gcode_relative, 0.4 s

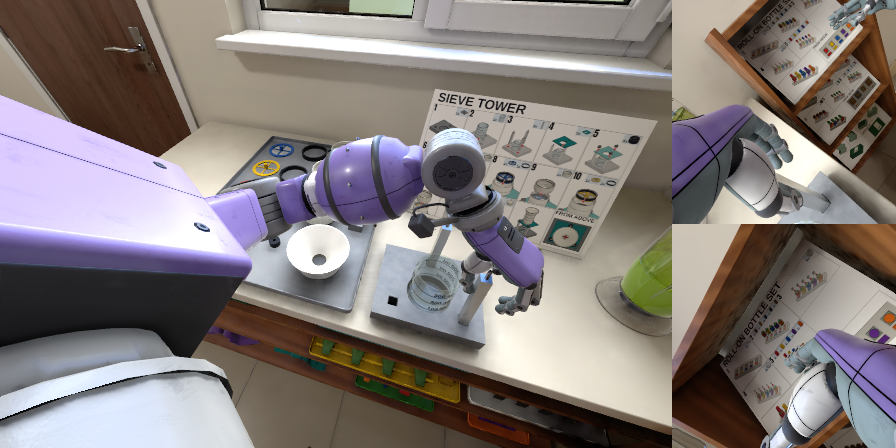R 264 -315 94, 98 21 0, 21 -98 0, 96, tips 15 -12 123, 21 106 124, 4 106 125, -13 107 122. L 456 67 129, 7 -5 -100, -24 97 -6, 34, tips 15 -23 125, 23 -71 125, 7 -72 126, -10 -40 66. Base. Head 50 46. Camera 149 61 498, 45 53 -72, 76 -65 0

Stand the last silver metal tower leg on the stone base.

T2 G91 G1 X5.0 Y17.2 Z62.0 A0.3 B0.3 C1.0 S34.0
